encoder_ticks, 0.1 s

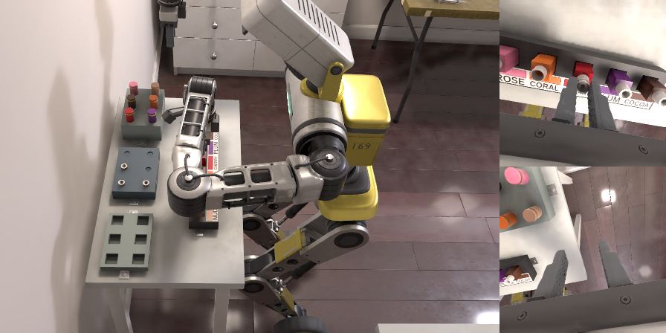R joints 136 61 -125 98 -69 94 -149, 423 -342 205, 0 0 -100, 0 -100 0, 40. L joints 89 15 -85 112 91 -94 98, 324 -11 97, 0 -1 -100, 0 -100 1, 15. Torso joints 329. Base. Camera 301 938 1153, -8 -64 -76, -100 3 8
3595,2743,624,3165,1264,3113,354,40,3065,2213,1080,3326,3084,976,3160,15,329,0,0,2048

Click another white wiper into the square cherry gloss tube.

3593,2740,624,3160,1266,3113,351,40,3046,2214,1061,3324,3062,990,3156,0,328,0,0,2048
